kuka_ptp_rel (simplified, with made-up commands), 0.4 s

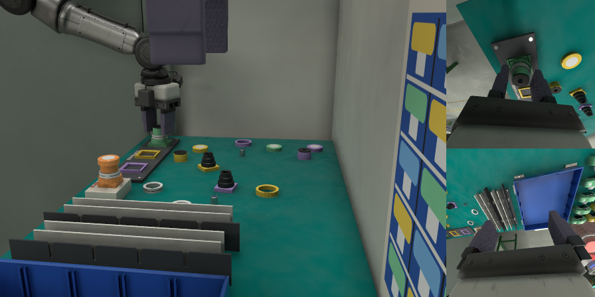R joints 28 46 -50 121 50 -98 57, 385 -229 280, 0 0 -100, 0 -100 0, 94. L joints -36 23 5 104 23 -69 67, 156 390 50, 0 0 -100, 92 -40 0, 42. Torso joints 605. Base. Camera 467 -595 302, -15 95 -29, 99 16 -1

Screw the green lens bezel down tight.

R: PTP_REL {A1 0.02, A2 0.04, A3 0.03, A4 0.05, A5 0.05, A6 -0.04, A7 0.01}
L: PTP_REL {A1 3.86, A2 -15.42, A3 14.02, A4 0.19, A5 -6.07, A6 -6.19, A7 29.39}
L: GRIP(24.6)
